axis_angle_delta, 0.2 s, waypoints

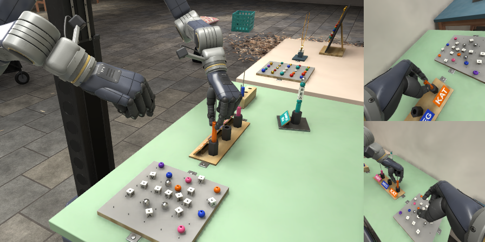R 449 -341 204, -1 41 -91, 92 35 15, 18, tips 15 24 125, 15 70 126, 6 43 75, -10 40 66, -22 39 60. L 524 -111 91, -6 -19 -98, -89 45 -3, 2, tips 16 -35 124, 16 -57 126, 6 -45 63, -10 -43 56, -22 -42 51. Base. Camera 824 -792 487, -45 76 -47, 86 51 0

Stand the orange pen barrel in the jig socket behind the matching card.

right gripper: 1.8; thumb: 0.0 0.0 0.0; index: 0.0 0.0 0.0; middle: 0.0 0.0 0.0; ring: 0.0 0.0 0.1; little: 0.1 0.0 0.0
left position: 0.0 0.1 -1.1; gripper: 0.0; thumb: 0.1 -0.9 -0.3; index: 0.2 0.9 -0.3; middle: 0.0 0.0 0.0; ring: 0.0 0.0 0.0; little: 0.0 0.0 0.0
base: 0.0 0.0 0.0
